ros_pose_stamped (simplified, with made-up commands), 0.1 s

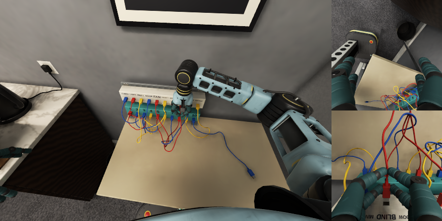R 487 -147 978, 3 -1 -100, 27 96 0, 0, tips 19 -6 131, 19 9 131, -19 12 131, -19 -13 131. L 303 440 1021, 5 -26 -96, 99 16 1, 112, tips 19 66 131, 19 -66 131, -19 -66 131, -19 66 131. Base. Camera 128 -11 1446, 63 -11 -77, -17 -99 0
right_pose: {position: {x: 0.4871, y: -0.1467, z: 0.9782}, orientation: {x: 0.136, y: 0.991, z: -0.003, w: 0.015}}
right_gripper: {position: 0.0000}
right_thumb: {thumb_x: 0.0187, thumb_y: -0.0063, thumb_z: 0.1314}
right_index: {index_x: 0.0186, index_y: 0.0085, index_z: 0.1309}
right_middle: {middle_x: -0.0186, middle_y: 0.0119, middle_z: 0.1307}
right_ring: {ring_x: -0.0186, ring_y: -0.0133, ring_z: 0.1309}
left_pose: {position: {x: 0.3032, y: 0.4395, z: 1.0207}, orientation: {x: 0.641, y: 0.756, z: -0.085, w: 0.104}}
left_gripper: {position: 0.1117}
left_thumb: {thumb_x: 0.0185, thumb_y: 0.0662, thumb_z: 0.1308}
left_index: {index_x: 0.0186, index_y: -0.0660, index_z: 0.1308}
left_middle: {middle_x: -0.0186, middle_y: -0.0660, middle_z: 0.1308}
left_ring: {ring_x: -0.0186, ring_y: 0.0660, ring_z: 0.1309}
base: {forward: 0.0000, left: 0.0000, turn_left: 0.000}

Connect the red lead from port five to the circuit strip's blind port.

right_pose: {position: {x: 0.4948, y: -0.1488, z: 0.9787}, orientation: {x: 0.134, y: 0.991, z: -0.003, w: 0.015}}
right_thumb: {thumb_x: 0.0185, thumb_y: 0.0219, thumb_z: 0.1120}
right_index: {index_x: 0.0186, index_y: -0.0300, index_z: 0.1010}
right_middle: {middle_x: -0.0186, middle_y: -0.0267, middle_z: 0.1031}
right_ring: {ring_x: -0.0186, ring_y: 0.0255, ring_z: 0.1041}
left_pose: {position: {x: 0.3033, y: 0.4395, z: 1.0207}, orientation: {x: 0.641, y: 0.756, z: -0.085, w: 0.104}}
left_index: {index_x: 0.0186, index_y: -0.0659, index_z: 0.1309}
left_middle: {middle_x: -0.0186, middle_y: -0.0659, middle_z: 0.1308}
left_ring: {ring_x: -0.0186, ring_y: 0.0659, ring_z: 0.1310}
base: {forward: 0.0002, left: -0.0001, turn_left: 0.000}
